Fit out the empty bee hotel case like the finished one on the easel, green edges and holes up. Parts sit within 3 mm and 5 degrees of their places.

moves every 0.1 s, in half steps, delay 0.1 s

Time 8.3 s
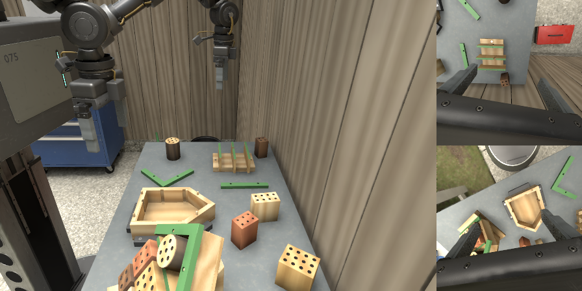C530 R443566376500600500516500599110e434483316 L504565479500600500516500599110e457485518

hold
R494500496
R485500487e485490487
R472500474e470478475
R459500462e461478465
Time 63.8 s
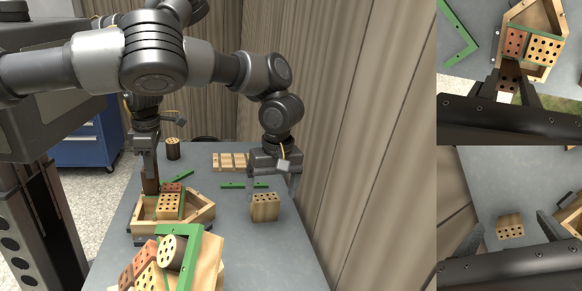C530 R532605376500600500401500484095e474519355 L457603398500600500503500400037e478502446

L500550500
L500562500
L500560500
L500546500
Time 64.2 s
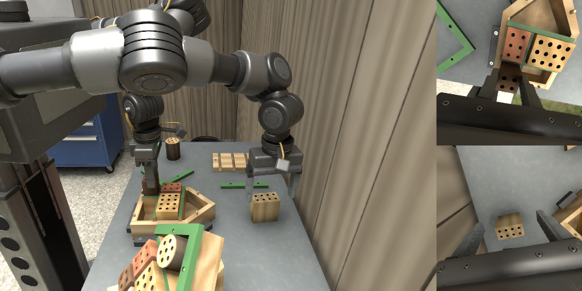C530 R532605376500600500401500484095e474519355 L457613398500600500503500400037e480512443

L500526500
hold
hold
hold
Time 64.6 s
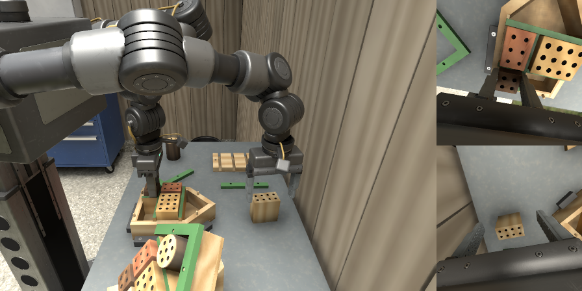C530 R532605376500600500401500484095e474519355 L457618398501600500503500400037e481514442

L500502500500500500514
hold
hold
hold
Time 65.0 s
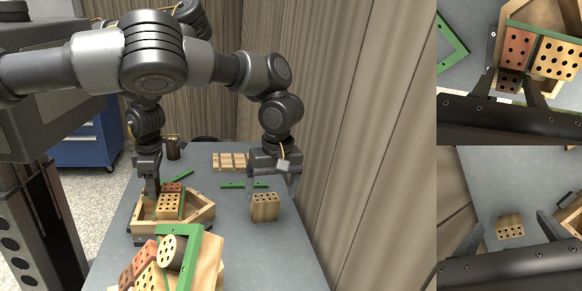C530 R532605376500600500401500484095e474519355 L457618398501600500503500400051e481514442

L498488500
L498468500e494466505
L510438505500500500484
L529408512
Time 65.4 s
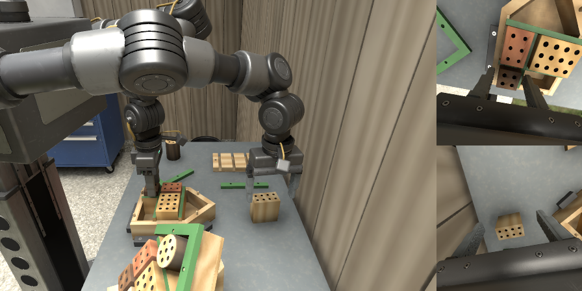C530 R532606376500600500401500484095e474519355 L457615398501600500503500400051e480512443

L560412525
L595446538
L618490548
L628522553
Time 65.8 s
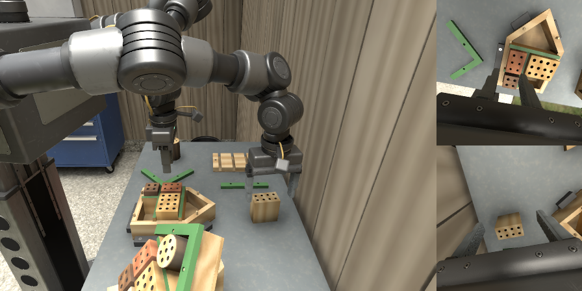C530 R532605376500600500401500484095e474519355 L473601405500600500503500400035e482501457

L628540553e524528554
L626548551e521532542
L622550548
L620554548
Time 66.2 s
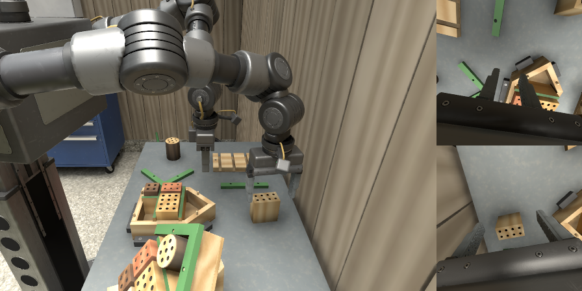C530 R532605376500600500401500484095e474519355 L495608414500600500503500400035e485505465

L618556548
L617560546e517570511
L597556536e514570505
L566552526e510566501
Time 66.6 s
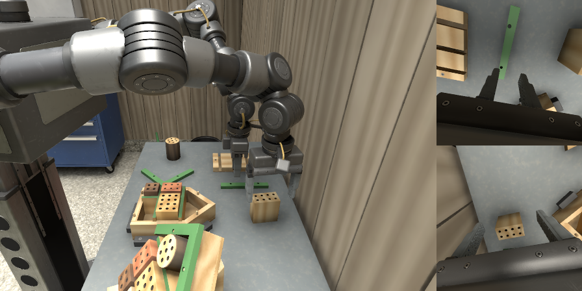C530 R532605376500600500401500484095e474519355 L518619423500600500503500400035e489516468

L535536513e506546501
L512518503
hold
L498500500500498500500
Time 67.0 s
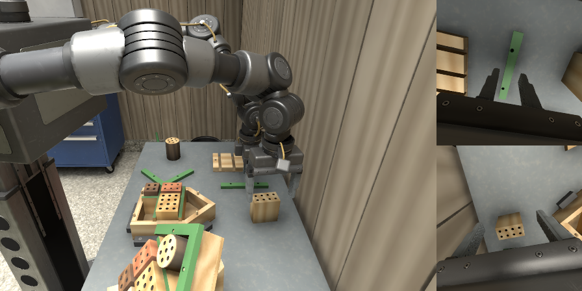C530 R532605376500600500401500484095e474519355 L525625426500600500503500400035e490526468

hold
hold
L498524500
L498544498
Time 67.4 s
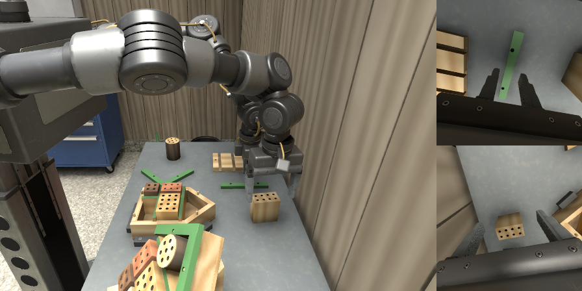C530 R532605376500600500401500484095e474519355 L525625426500600500504500400035e490526468

L498548500
L500532498
L500520500
L498514498498500500464
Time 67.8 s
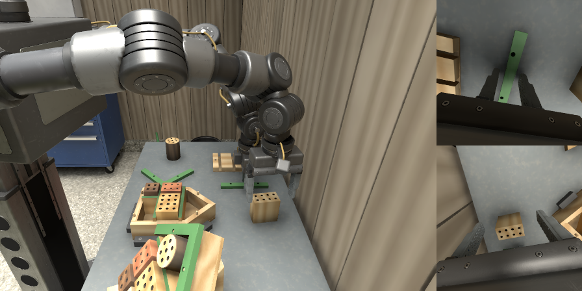C530 R532606376500600500401500484095e474519355 L524634426500600500504500400035e490532467

hold
hold
hold
hold
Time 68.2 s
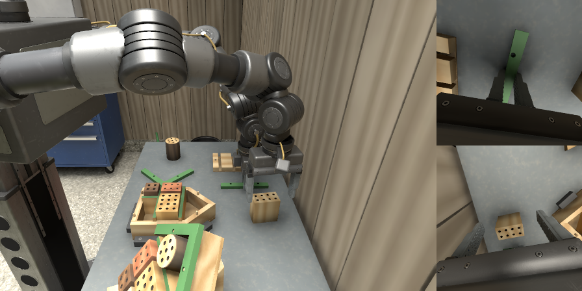C530 R532605376500600500401500484095e474519355 L524635425500600499504499400017e490533467

hold
L500478502
L498452500
L487416493500508500500
L467394483502518500500
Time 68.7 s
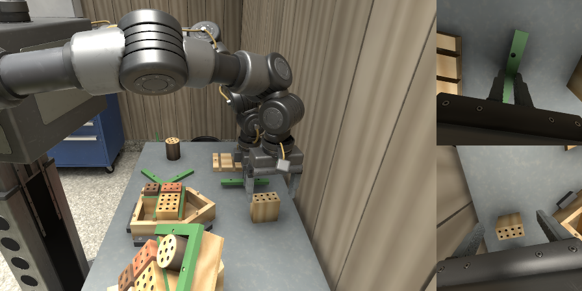C530 R532606376500600500401500484095e474519355 L524629425500600499504499400017e491530468

L438392471502536500500
L413408457500550500500e482410496
L392432447500562502500e481428484
L383454440500568502500e481444468
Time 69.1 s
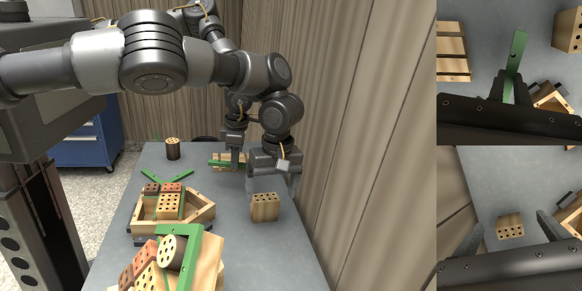C530 R532605376500600500401500484095e474519355 L511610419501600500478500402017e488514470

L375472437500572502500
L373484437500574500500
L371494437500574500500
L369500435500576502500
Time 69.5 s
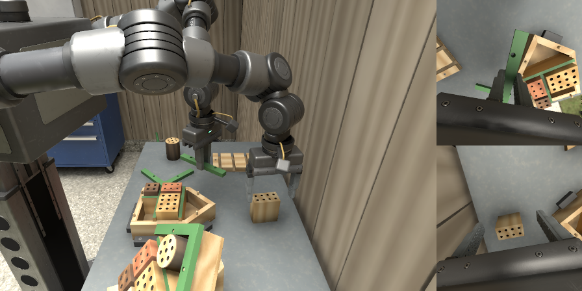C530 R532606376500600500401500484095e474519355 L487604407501600500435500424017e485504462

L373506435500574502500
L375512437500572500500e460492406
L379522440500570500500
L386528444500566500500
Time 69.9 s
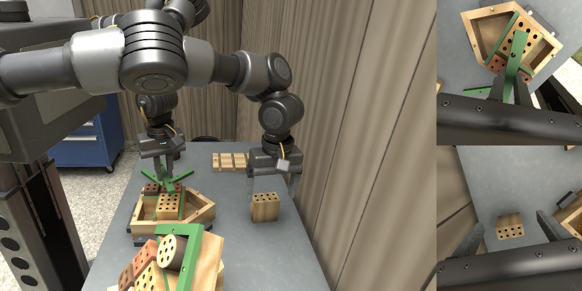C530 R532606376500600500401500484095e474519355 L462606394501600500406500465017e479502446

L413532457500550502500
L444532473500532502500
L477522488500514500500
hold
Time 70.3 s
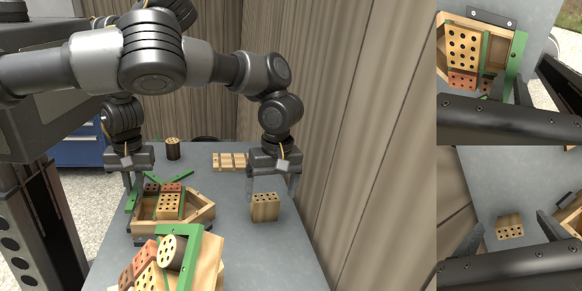C530 R532605376500600500401500484095e474519355 L447612386500600500400500496017e472506431

L500500500
L500498500500500500500
hold
hold
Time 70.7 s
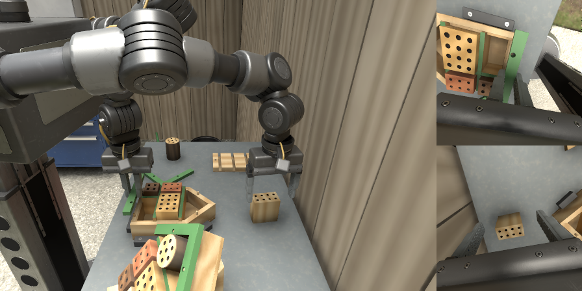C530 R532605376500600500401500484095e474519355 L447613386500600500400500497017e471506429

L500514502e510522503
L500526504e514540501
L500528502e514540501
L502518500e506524499
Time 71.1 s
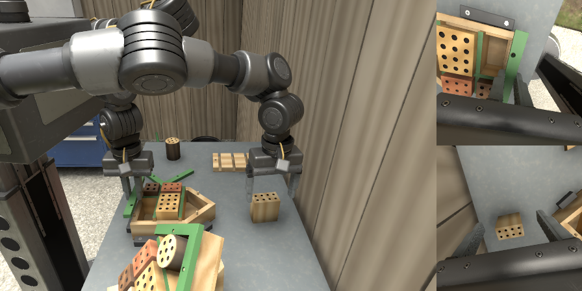C530 R532605376500600500401500484095e474519355 L447616387500600500400500497017e473510430

L500516500e506524499
L498516500e506526499
L498520500e508530501
L500520500e506530501
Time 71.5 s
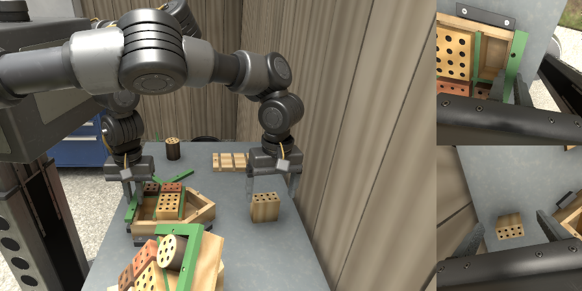C530 R532605376500600500401500484095e474519355 L447619387500600500400500497017e474515430

L500514500e504520500
Le502510500
hold
hold
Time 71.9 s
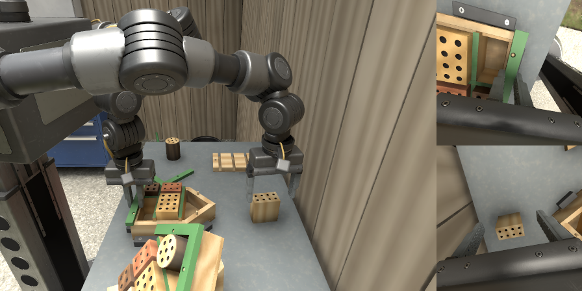C530 R532605376500600500401500484095e474519355 L447622387500600500400500497017e475520430

hold
R501510512 L500500500500500500511
R502518528
R503516556
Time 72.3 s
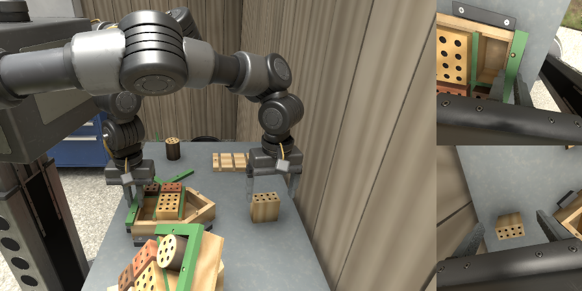C530 R532607378500600500401500484095e475521357 L447622387500600500400500497022e475520430

R506508573
R503510564
R501516540 L500496502
R501512516 L500480502
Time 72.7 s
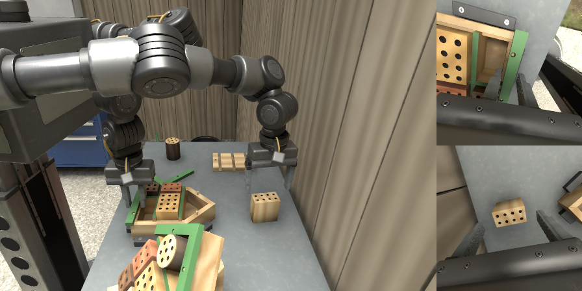C530 R533609389500600499401500484095e474525368 L447621387500600500400500497028e475520430

L502460504500500500540
L508434525500496500540
L516418552500490500540
R500500502 L525422582500484500531
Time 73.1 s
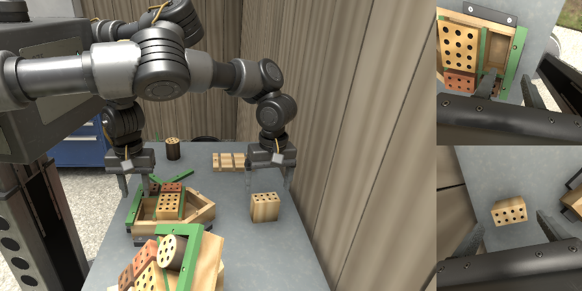C530 R533610390500600500401500484095e474526370 L448612389501600500400501495052e476514433

L533440605500480500500
L540462620502478502500
L542476624502476502500e531474629
L542488626502476502500e523482630
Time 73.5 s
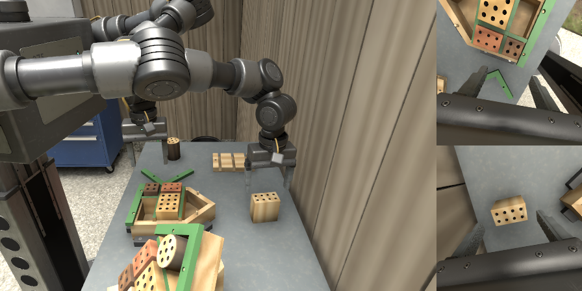C530 R533611391500600500401500484095e474526370 L455601413500600500402500480076e483503459

L540494626500476500500
L540498626500476500500
L540502626500476500500
L542504626502476500500
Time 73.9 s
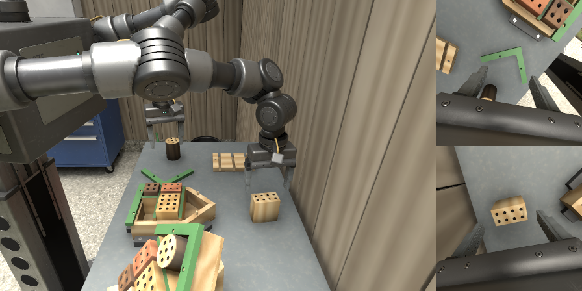C530 R533610390500600500401500484095e474526370 L462600435500600499406500465076e486502480

L542504626502476500500e478508645
L542504626502476500500e465510648
L540506624500478500500e454514645
L538512622500478500500
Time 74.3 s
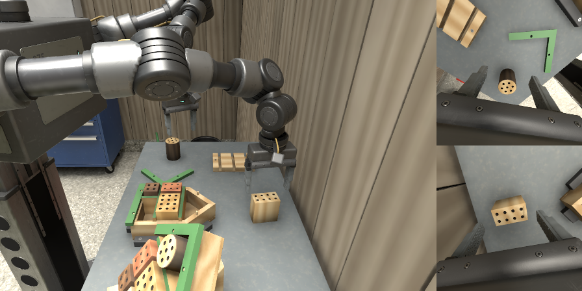C530 R533610391500600500401500484095e474526370 L470601459500600500413499451076e482504510

L537514613500478500500
L527520587502484500500
R500500500 L518522554502490498500
L508516523
